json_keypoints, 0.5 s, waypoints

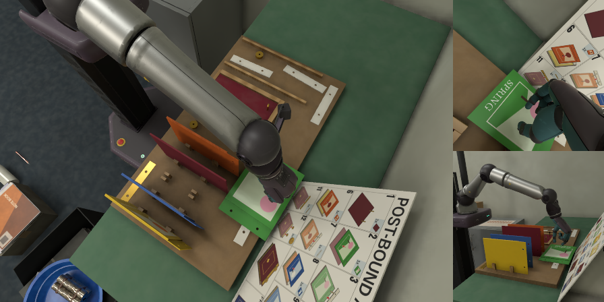R 727 -123 76, -32 -3 -95, 94 8 -32, 15, tips 15 26 124, 15 67 125, 7 44 74, -10 40 66, -21 39 59. Base. Camera 741 -293 702, -21 27 -94, 84 53 -4
{"arm": {"points": [764.8, -119.2, 190.1, 710.2, -123.9, 81.9, 742.9, -121.2, 70.9], "thumb": [15.0, 25.9, 124.5], "index": [15.4, 67.1, 125.5], "middle": [6.6, 43.7, 74.5], "ring": [-10.0, 40.1, 65.9], "little": [-21.2, 39.0, 59.4]}, "base": [0.0, 0.0, 0.000]}

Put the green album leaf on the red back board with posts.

{"arm": {"points": [751.7, -249.2, 178.4, 697.1, -254.0, 70.3, 729.7, -251.3, 59.2], "thumb": [15.0, 26.6, 124.8], "index": [15.3, 67.1, 125.5], "middle": [6.5, 43.3, 74.1], "ring": [-10.0, 40.0, 65.8], "little": [-20.9, 39.0, 59.4]}, "base": [0.0, 0.1, 0.000]}
